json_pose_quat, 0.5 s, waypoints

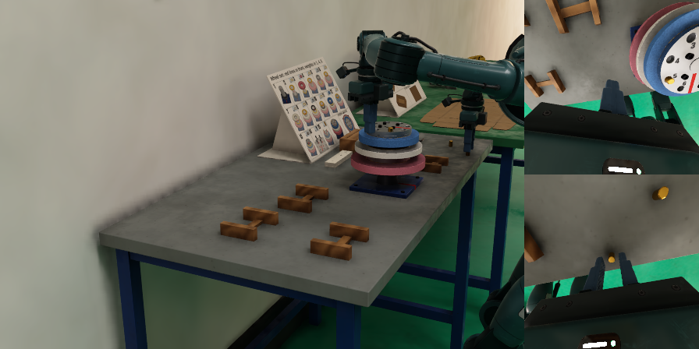R 306 -378 29, 1 0 -100, -1 -100 0, 26. L 443 150 201, 0 1 -100, -42 -91 -1, 0. Base. Camera -110 1698 620, 46 -83 -31, -88 -48 -3
{"right": {"position": [0.306, -0.378, 0.029], "rotation": [0.002, -1.000, 0.006, -0.005], "gripper": 0.026}, "left": {"position": [0.443, 0.150, 0.201], "rotation": [0.006, -0.976, 0.216, 0.002], "gripper": 0.000}, "base": [0.000, 0.000, 0.000]}

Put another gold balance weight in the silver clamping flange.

{"right": {"position": [0.307, -0.378, 0.025], "rotation": [0.003, -1.000, 0.006, -0.006], "gripper": 0.000}}
